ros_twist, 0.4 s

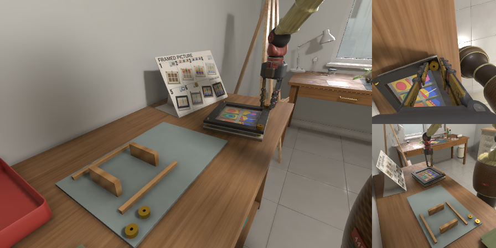R 347 -561 909, -1 0 -100, -88 48 1, 31. Base. Camera 490 336 1218, 24 -86 -44, -97 -26 -1

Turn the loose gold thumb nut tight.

twist: {linear: {x: -0.001, y: 0.001, z: 0.000}, angular: {x: 0.02, y: -0.01, z: 1.15}}
gripper: {position: 0.021}
cmd_vel: {linear: {x: 0.000, y: 0.000}, angular: {z: 0.000}}
